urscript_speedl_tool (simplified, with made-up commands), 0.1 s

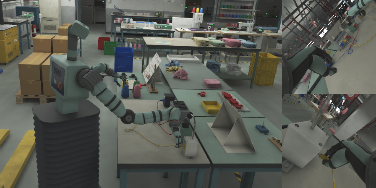R 269 859 1474, 9 98 -17, 0 -17 -98, 8, tips 13 27 104, 19 48 105, 3 48 104. L -115 715 2140, 41 91 -8, -87 42 25, 25, tips 13 -20 104, 18 -59 105, 3 -58 105. Base. Camera 914, 2 34 94, 100 -5 0

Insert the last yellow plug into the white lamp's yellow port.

right: speedl(in_tool([0.000, 0.000, 0.000, 0.00, 0.00, 0.00]), a=5)
right: rq_move(255)
right: set_thumb([-0.003, -0.044, 0.016])
right: set_index([0.000, 0.020, 0.012])
right: set_middle([-0.002, 0.010, 0.006])
left: speedl(in_tool([0.000, 0.000, 0.000, 0.00, 0.00, 0.00]), a=5)
left: rq_move(175)
left: set_thumb([0.000, 0.000, 0.000])
left: set_index([0.000, 0.000, 0.000])
left: set_middle([0.000, 0.000, 0.000])
set_base([0.000, 0.000, 0.00])
